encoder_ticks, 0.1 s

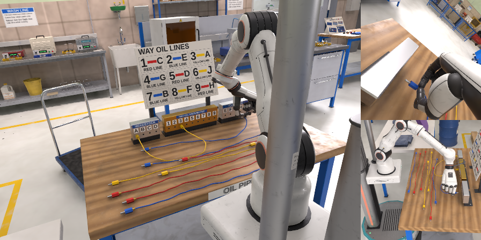R joints 22 31 94 -63 61 83, 601 -351 51, -2 0 -100, -5 -100 0, 0, tips 24 57 155, 27 75 157, 9 64 90, -15 61 80, -31 59 73. Torso joints 530. Base. Camera -312 472 590, 82 -41 -41, -47 -88 -6
2300,2406,3123,1327,2740,2995,0,24,57,155,27,75,157,9,64,90,-15,61,80,-31,59,73,530,0,0,2048

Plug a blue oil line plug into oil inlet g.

2297,2423,3101,1327,2740,2997,0,25,66,150,28,67,152,9,64,91,-14,60,80,-31,59,73,530,0,0,2048
